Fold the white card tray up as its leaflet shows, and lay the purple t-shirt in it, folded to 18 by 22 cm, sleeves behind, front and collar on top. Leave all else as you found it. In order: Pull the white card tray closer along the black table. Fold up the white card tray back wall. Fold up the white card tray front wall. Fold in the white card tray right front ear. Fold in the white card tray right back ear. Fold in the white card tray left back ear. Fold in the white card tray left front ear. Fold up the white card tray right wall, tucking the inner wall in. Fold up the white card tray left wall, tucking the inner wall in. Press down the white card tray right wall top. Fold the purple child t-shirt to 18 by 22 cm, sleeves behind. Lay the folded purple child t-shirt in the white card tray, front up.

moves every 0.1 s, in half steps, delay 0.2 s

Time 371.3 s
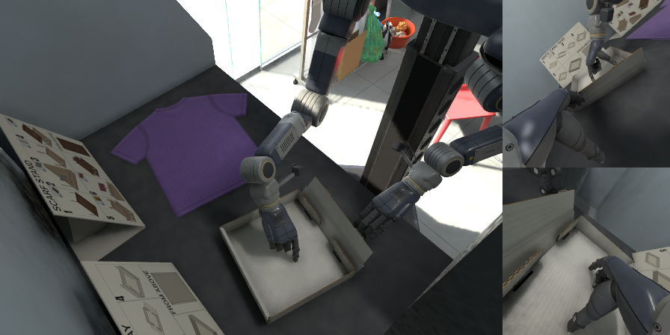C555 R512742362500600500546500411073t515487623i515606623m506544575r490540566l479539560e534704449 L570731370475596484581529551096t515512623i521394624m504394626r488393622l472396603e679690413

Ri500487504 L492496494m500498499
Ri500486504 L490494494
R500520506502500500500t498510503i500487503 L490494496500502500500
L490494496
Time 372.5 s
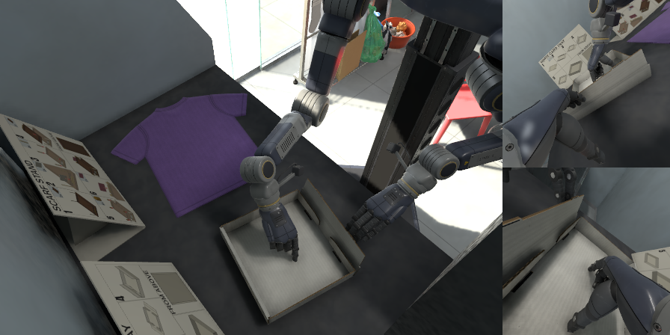C555 R512742362500600499546499411072t515486622i515603624m506544575r490540566l479539560e534704449 L564728367475596485582529550096t515512623i521394624m504394625r488393622l472396603e674695407

L492498496m499498500
hold
L498500500
Lm500498500
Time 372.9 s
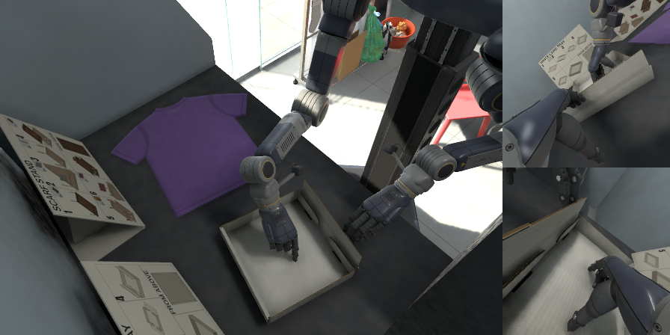C555 R512742362500600499546499411072t515487623i515604624m506544575r490540566l479539560e534704449 L562727366475596485582529550096t515512623i521394624m504394625r488393622l472396603e671698406

Rt499513504
hold
hold
L496500498m500499499
hold
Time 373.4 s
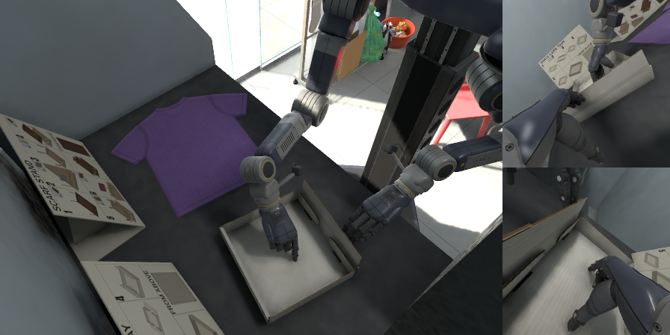C555 R512742362500600499546499411071t515488622i515604624m506544575r490540566l479539560e534704449 L562727366475596485582529550096t515512623i521394624m504393626r488393622l472396603e671698406

hold
hold
Rt499514503
Lm500498500
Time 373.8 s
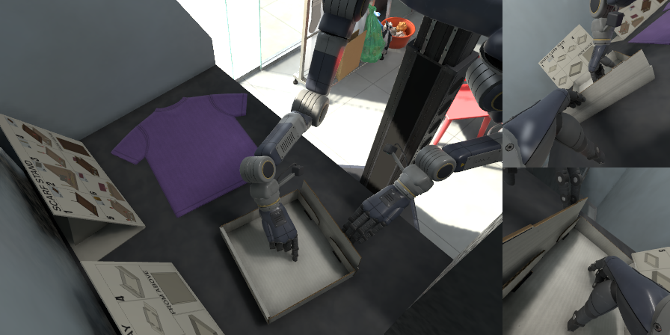C555 R512742362500600499546499411071t515487623i515604624m506544575r490540566l479539560e534704449 L562727366475596485582529550096t515512623i521394624m504394625r488393622l472396603e671698406

hold
hold
hold
Lm501499499
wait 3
Rt499515504 Lm500498500
hold
hold
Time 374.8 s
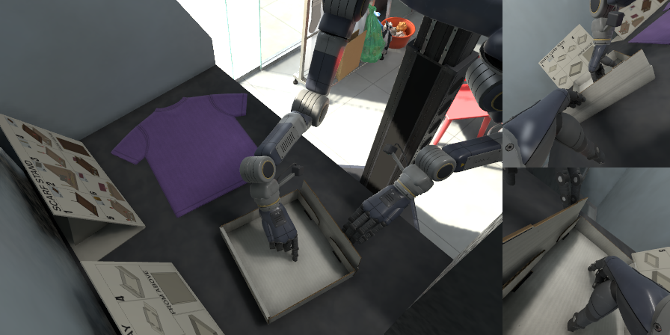C555 R512742362500600499546499411072t515487623i515604624m506544575r490540566l479539560e534704449 L562727366475596485582529550096t515512623i521394624m504394625r488393622l472396603e671698406

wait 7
Lm500498500
hold
Rt499514503
hold
hold
Lm500499499
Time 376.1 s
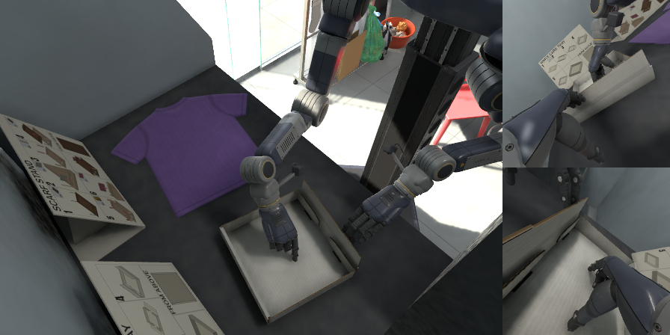C555 R512742362500600499546499411071t515488623i515604624m506544575r490540566l479539560e534704449 L562727366475596485582529550096t515512623i521394624m504393626r488393622l472396603e671698406

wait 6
Rt500515504 Lm500498500
hold
hold
hold
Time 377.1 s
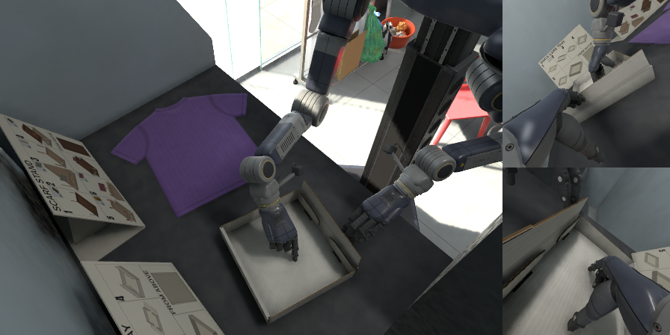C555 R512742362500600499546499411071t515488623i515604624m506544575r490540566l479539560e534704449 L562727366475596485582529550096t515512623i521394624m504394625r488393622l472396603e671698406

L494500498t500498501i500505502m500502500r500502500l500502501
L490498496t500490501i500516501m500511500r500511500l500508504
L488498494500502498500t500488501m500512500r500512500l500510505
L490500494502502496500t500487501i500510500m500512500r500512500l500511504
L490498494i500511500m500512500r500512500l500512502
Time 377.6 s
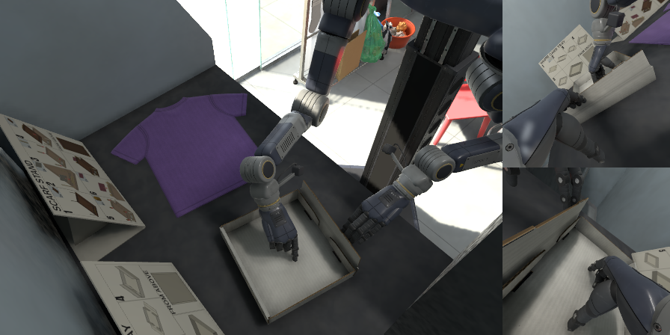C555 R512742362500600499546499411071t515488623i515604624m506544575r490540566l479539560e534704449 L561727365475595485582530550094t515509624i521401626m504398625r488398622l473401605e670699406

L490498494i500512500m500512500r500512500l500511501
Rt499514503 L488498494t500497498i500510500m500512500r500512500l500511500
L488500494502500498500t500492499m500510500r500512500l500504500
L488500494t500490500i500505500m500505500r500505500l500504500
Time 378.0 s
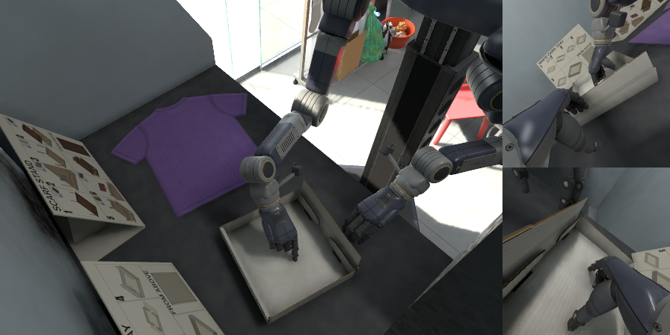C555 R512742362500600499546499411071t515488623i515604624m506544575r490540566l479539560e534704449 L559726364476596486582528549061t515496625i521420625m504418625r488416622l473419609e666702404

Ri500487503 L490498492t500488500i500504500m500502500r500504500
L490498492500502498500t500497500m500502500
L488498494t501486498i500510498m500504499
L488498494502500498500t502474494i500515497m500506498
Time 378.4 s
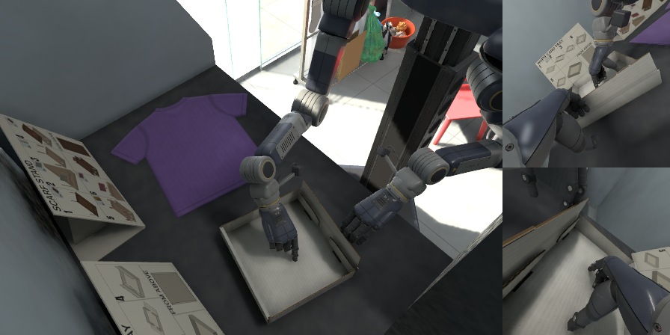C555 R512742362500600499546499411071t515488623i515604624m506544575r490540566l479539560e534704449 L557726363477596486583527549044t515485625i521425626m504427625r488424622l473424609e663704404

L488498494502500498500t502474493i500513497m500505498
L490498494t499508502i500492502m500494502
L490500494500500498500m500490503
L488498494i500489502m500490503
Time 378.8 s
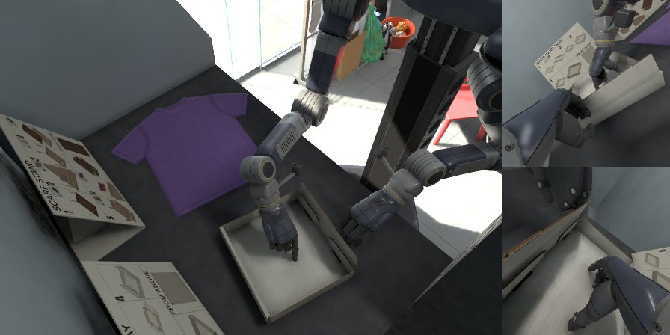C555 R512742362500600499546499411071t515488623i515604624m506544575r490540566l479539560e534704449 L555725361478597487583526549009t517461620i521440623m504434623r488426622l473424609e658707403

L488496494500502498500m500493501
L488496492502502498500m500493501
Rt500514504 L486498493
L486498495
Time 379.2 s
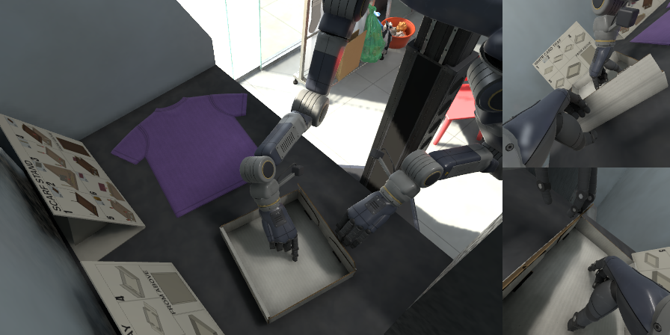C555 R512742362500600499546499411071t515488623i515604624m506544575r490540566l479539560e534704449 L553725360479597487584525549036t515479625i521427626m504428626r488426622l473424609e654709403

L488498494500500498500m500493501
L488498492
L486498493500502498500m500492501
hold
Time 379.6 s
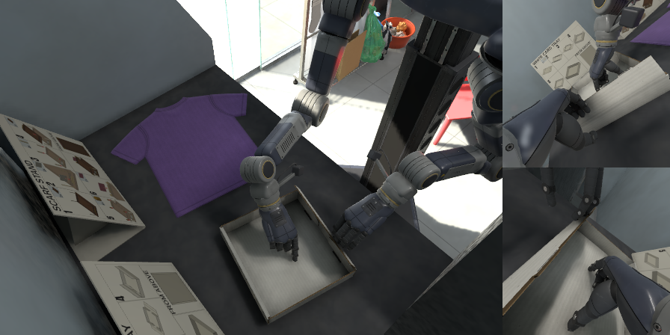C555 R512742362500600499546499411071t515488623i515604624m506544575r490540566l479539560e534704449 L551724359480597489584523549037t515479625i521426626m504428625r488426622l473424609e649711403

hold
Lm500492501
Lm500492500
hold
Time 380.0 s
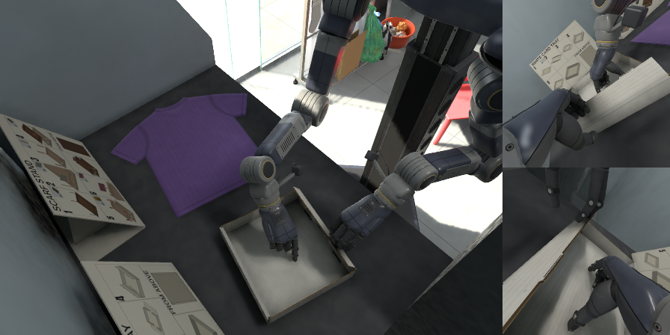C555 R512742362500600499546499411071t515488623i515604624m506544575r490540566l479539560e534704449 L549724358481597489585523548037t515479625i521426626m504427625r488426622l473424609e646712404

hold
Lm499493501
L496502498
L490502494502500496500
Ri501488503 L486504493504500492500m500494502
L486506493506502492500
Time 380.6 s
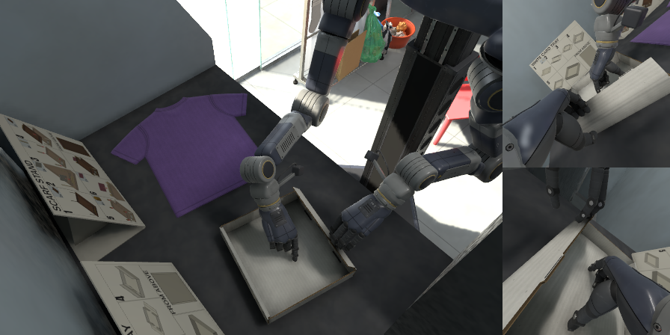C555 R512742362500600499546499411071t515488623i515604624m506544575r490540566l479539560e534704449 L549724358481597489585522548038t515479625i521426626m504426625r488426622l473424609e646712404

L486508493506502492500m500495501
L486510493506502490500m500495501
L488510492506504488500
Rt500513503 L490510494506504488500
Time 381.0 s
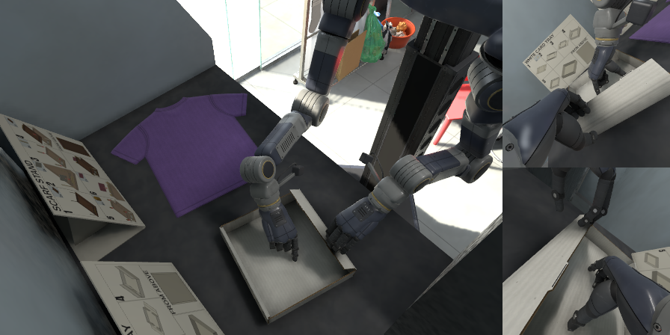C555 R512742362500600499546499411071t515488623i515604624m506544575r490540566l479539560e534704449 L546725357487599493586514548037t515479625i521429625m504426625r488426622l473424609e634715405

L490512494508502488500i501497500
L492512494508502488500i501496500
L492512496506502488500
L492514496506500488500i500496501
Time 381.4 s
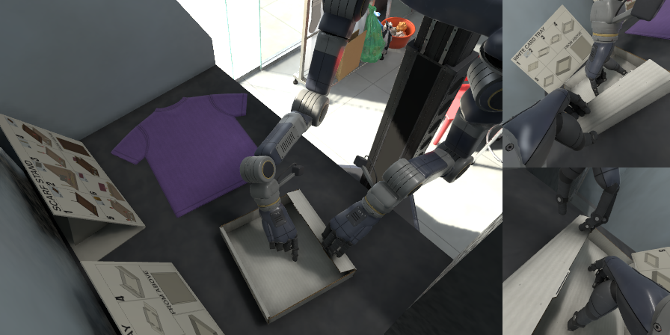C555 R512742362500600499546499411071t515488623i515604624m506544575r490540566l479539560e534704449 L545726356494600497588506547037t515479625i521429625m504426625r488426622l473424609e626716407

L494514496506500488500i500495501m500496502
L496510498504500492500
hold
hold
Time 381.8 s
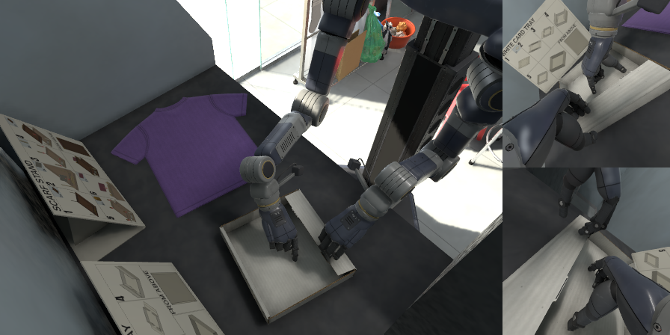C555 R512742362500600499546499411071t515488623i515604624m506544575r490540566l479539560e534704449 L544728355502600501589498546037t515479625i521428625m504426625r488426622l473424609e617716407

hold
Li500496501
Lm500497501
hold
Lm500498501
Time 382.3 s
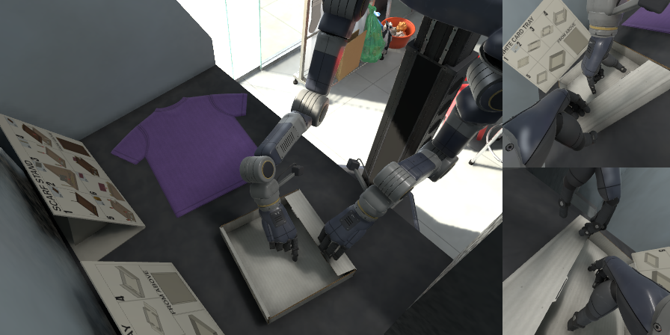C555 R512742362500600499546499411071t515488623i516604624m506544575r490540566l479539560e534704449 L544728355502600501588497547038t515479625i521427625m504425626r488426622l473424609e616716407

hold
Li500496500m500499501
hold
Li500497500m500499500
hold
Ri500488503
Rt500512503 Li500498500
Rt499512503 Li500499500m500499500
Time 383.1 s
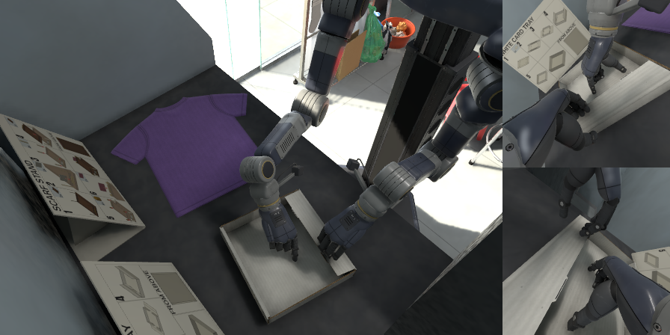C555 R512742362500600499546499411071t515488623i515604624m506544575r490540566l479539560e534704449 L544728355502600501588497547039t515479625i521425625m504426626r488426622l473424609e616716407

Rt499511503
hold
Rt499511502 L500506500502500498500m501500500
L498512498504500494500
L496516496506500488500i500499501
Rt499511503 L496518496505500486500i500500501
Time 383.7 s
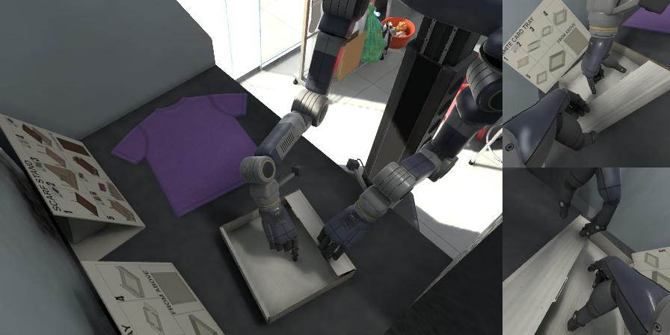C555 R512742362500600499546499411071t515487623i515603625m506544575r490540566l479539560e534704449 L544728355502600501588497547038t515479625i521426625m504426625r488426622l473424609e616716407

L496520498505500486500m499500500e464494505
L498520498508500488500
Rt499510502 L500518498508500488500
L500520500505500486500i501497501
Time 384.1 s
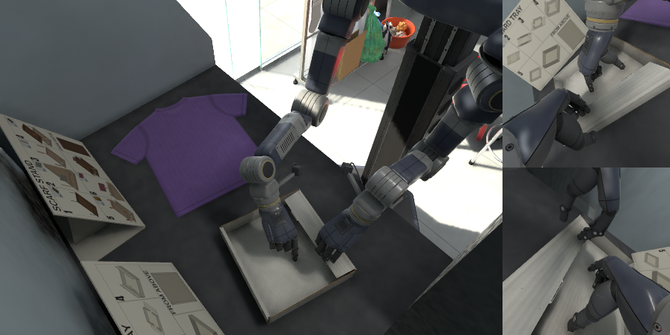C555 R512742362500600499546499411071t515487623i515603625m506544575r490540566l479539560e534704449 L543730355511599505588488546037t515479625i521428626m505426625r488426622l473424609e609715408

L502522500505500486500
L504522500507500486500i501495501
L504522500507500486500
Rt499509502 L506522502506500488500i500499499
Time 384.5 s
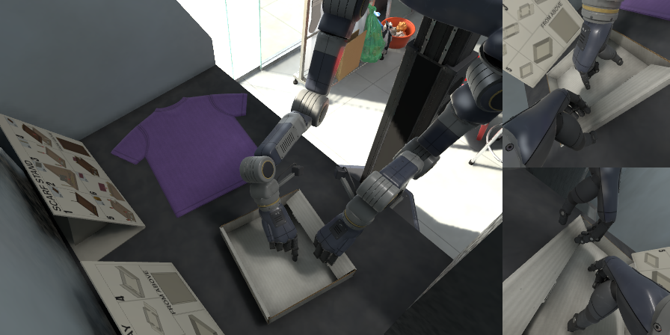C555 R512742362500600499546499411072t515487622i515603625m506544575r490540566l479539560e534704449 L543733355518598510587479545037t515479625i521428626m504426625r488426622l473424609e603713408

L506522502506500488500i499501499
L508524502506500488500i499502499m500498502
L508522502506500490500
Ri499488502 Li500501500m501499502
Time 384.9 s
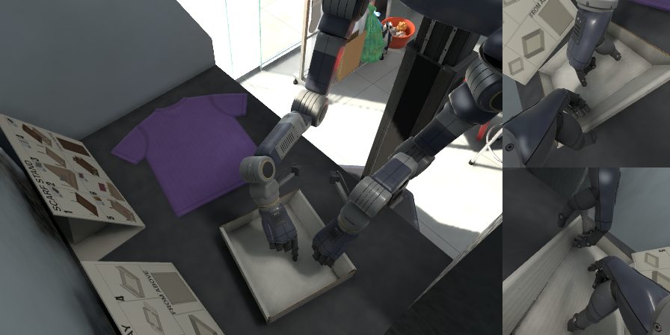C555 R512742362500600499546499411071t515487622i515603624m506544575r490540566l479539560e534704449 L543736355526596514585470544038t515479625i521425625m504427624r488426622l473424609e599712407

Rt498508502
Lm500501501
Rt499507502 Lm500501501
Ri500488503
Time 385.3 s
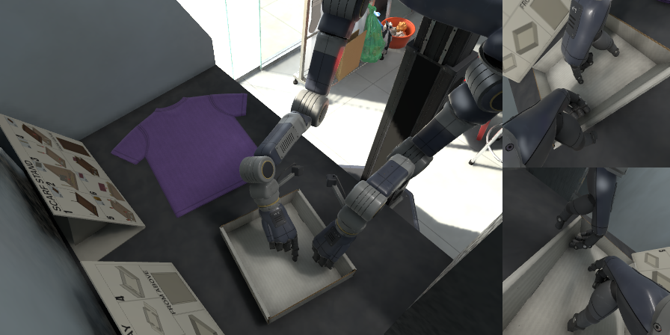C555 R512742362500600499546499411072t515487622i515603624m506544575r490540566l479539560e534704449 L543738355530594515584467543038t515479625i521427625m504425626r488426622l473424609e598712407

Rt499508502
Lm500501500
Rt499507501
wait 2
Rt498506501
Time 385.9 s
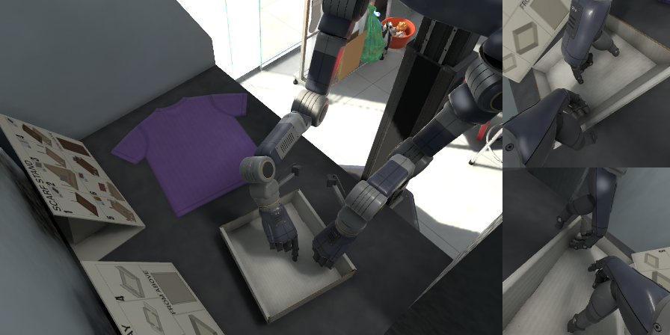C555 R512742362500600499546499411072t515487622i515603624m506544575r490540566l479539560e534704449 L543738355530594515584467543038t515479625i521427625m504426626r488426622l473424609e598712407

L504506500m500502500
hold
hold
Lm500502499
hold
Ri500488503
hold
Lm500502500
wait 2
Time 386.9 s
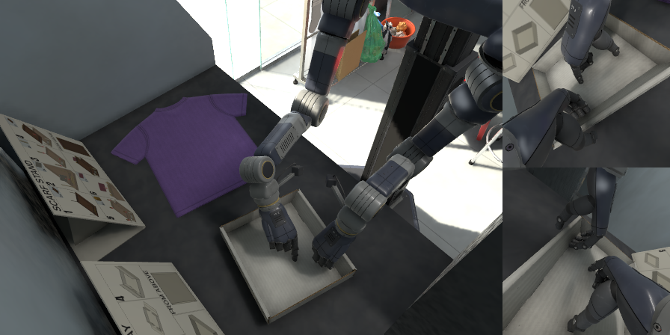C555 R512742362500600499546499411072t515487622i515603624m506544575r490540566l479539560e534704449 L543738355530594516584466543038t515479625i521427625m504426625r488426622l473424609e598712407

hold
hold
Lm500503500
hold
hold
Ri501488503
Lm500503500
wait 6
Ri500488502
hold
hold
hold
hold
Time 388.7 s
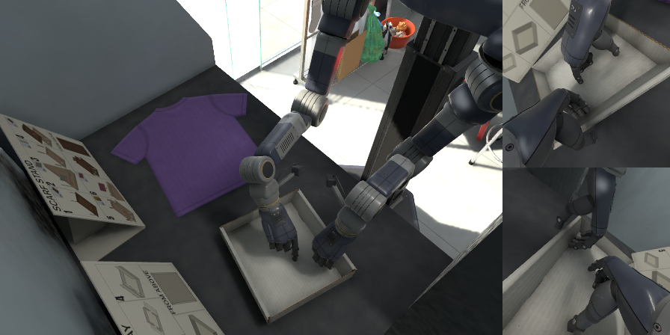C555 R512742362500600499546499411072t515487622i515603624m506544575r490540566l479539560e534704449 L543738355530594516584466543037t515479625i521427625m504427625r488426622l473424609e598712407

Ri500488503
Lt500495500i500505500m500501500r500505500l500504500
L506504502500498498500
Lt500495500i500499500m500501500r500505500l500504500
L508504504t500495500i500499500m500501500r500505500l500504500
Lt500495500r500501500l500505500
Rt497506501 L508504504t500495500m500501500l500505500
